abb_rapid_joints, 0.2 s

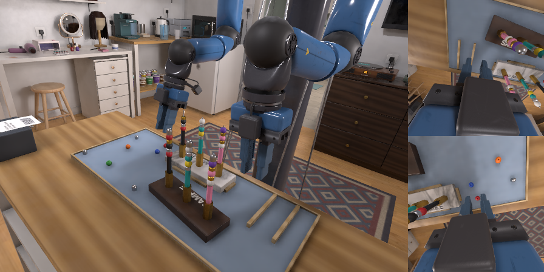R joints -12 -11 103 -4 -76 15, 432 -160 83, 29 -1 -96, -4 -100 0, 23. L joints -5 13 89 -4 -103 5, 518 190 146, 0 7 -100, 1 -100 -7, 23. Torso joints 801. Base. Camera 892 353 404, -71 -55 -45, -64 77 7
T_ROB_R: MoveAbsJ [-11.7,-10.7,103.1,-4.1,-75.8,14.6], vmax, fine, tool0;
T_ROB_R: g_MoveTo 22.7;
T_ROB_L: MoveAbsJ [-5.3,12.9,89.5,-4.0,-102.5,5.3], vmax, fine, tool0;
T_ROB_L: g_MoveTo 22.6;
Set_torso [800.8];
Set_base [0.0,0.0,0.0];

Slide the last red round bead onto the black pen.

T_ROB_R: MoveAbsJ [-12.0,-10.4,97.8,-4.7,-70.5,16.1], vmax, fine, tool0;
